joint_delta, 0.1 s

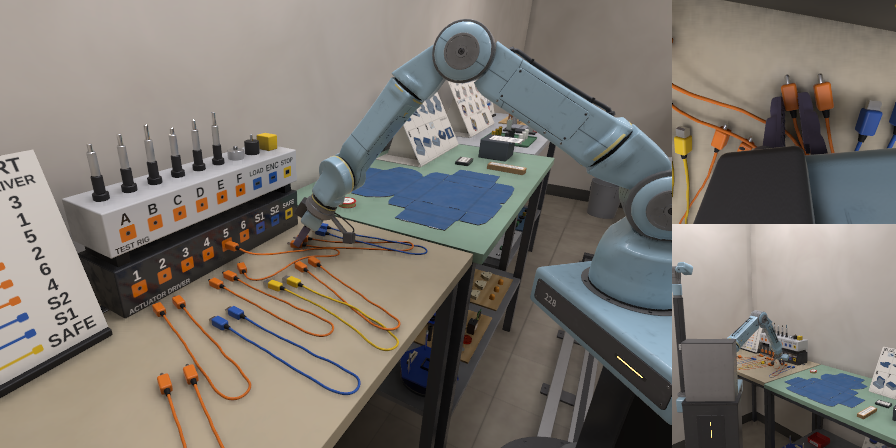R joints 38 53 5 92 16 6 -30, 616 -359 883, 46 -21 -86, -41 -91 0, 15. Torso joints 567. Base. Camera 733 525 1325, -20 -89 -41, -98 22 1

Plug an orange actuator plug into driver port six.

R471474471515511514522485 B500500500
